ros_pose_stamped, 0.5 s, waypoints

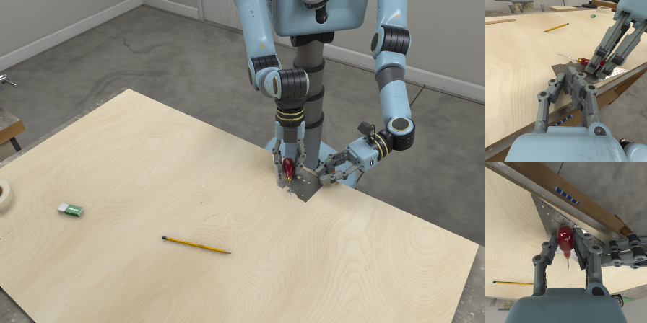R 606 -228 28, 17 -3 -99, 21 98 1, 28. L 664 -159 36, 24 -94 -26, -97 -25 0, 2. Camera 1296 -418 738, -72 7 -69, 15 99 -5
right_pose: {position: {x: 0.6056, y: -0.2276, z: 0.0276}, orientation: {x: 0.104, y: 0.991, z: -0.006, w: 0.084}}
right_gripper: {position: 0.0276}
left_pose: {position: {x: 0.6642, y: -0.1595, z: 0.0359}, orientation: {x: 0.627, y: -0.486, z: 0.481, w: 0.373}}
left_gripper: {position: 0.0024}

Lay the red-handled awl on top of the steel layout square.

right_pose: {position: {x: 0.6060, y: -0.2276, z: 0.0261}, orientation: {x: 0.104, y: 0.991, z: -0.006, w: 0.084}}
right_gripper: {position: 0.0443}
left_pose: {position: {x: 0.6643, y: -0.1592, z: 0.0293}, orientation: {x: 0.631, y: -0.487, z: 0.478, w: 0.370}}
left_gripper: {position: 0.0063}
